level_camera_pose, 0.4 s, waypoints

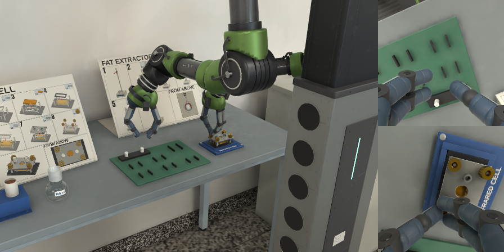R 99 622 1386, 0 100 0, 80 0 -60, 0, tips 0 -6 145, 12 4 146, -12 8 147. L -128 542 1178, -1 100 0, -99 -1 -14, 20, tips 0 19 145, 12 -18 147, -12 -18 147. Base. Camera 681, 1 40 92, 100 -2 0
R525656597500600500580500440000t500500500i500500500m500500500 L468635544499600500401499486020t500500500i500500500m500500500 B500500500

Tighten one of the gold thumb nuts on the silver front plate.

Rt500521487i500485491m500482490 L468635544500600500401500486019i500501500
